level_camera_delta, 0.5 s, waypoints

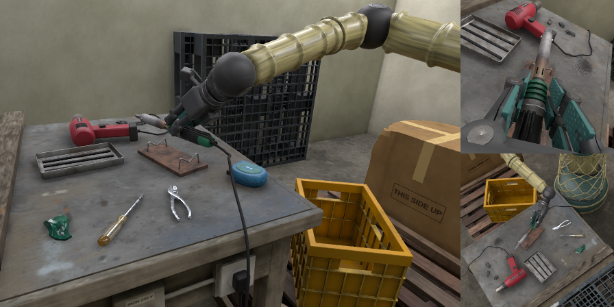R -117 236 765, -56 63 54, 69 0 72, 31. Camera 360, 2 38 93, 100 -5 0

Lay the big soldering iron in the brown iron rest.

R502518508501502500470
